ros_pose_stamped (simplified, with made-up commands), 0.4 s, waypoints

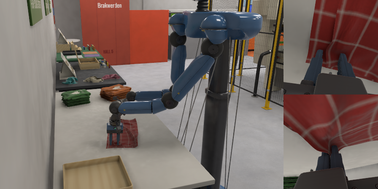R 511 -336 24, 55 -25 -80, 42 91 0, 6. L 575 10 19, 7 0 -100, -99 14 -7, 32. Base. Camera 830 1440 800, -27 -91 -31, -96 29 0
right_pose: {position: {x: 0.5114, y: -0.3357, z: 0.0244}, orientation: {x: 0.202, y: 0.927, z: -0.067, w: 0.310}}
right_gripper: {position: 0.0063}
left_pose: {position: {x: 0.5755, y: 0.0101, z: 0.0194}, orientation: {x: -0.654, y: 0.755, z: -0.023, w: 0.024}}
left_gripper: {position: 0.0322}
base: {forward: 0.0000, left: 0.0000, turn_left: 0.000}

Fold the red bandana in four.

right_pose: {position: {x: 0.5115, y: -0.3357, z: 0.0244}, orientation: {x: 0.202, y: 0.927, z: -0.067, w: 0.310}}
right_gripper: {position: 0.0072}
left_pose: {position: {x: 0.5758, y: 0.0102, z: 0.0170}, orientation: {x: -0.654, y: 0.755, z: -0.023, w: 0.024}}
base: {forward: 0.0000, left: 0.0001, turn_left: 0.000}
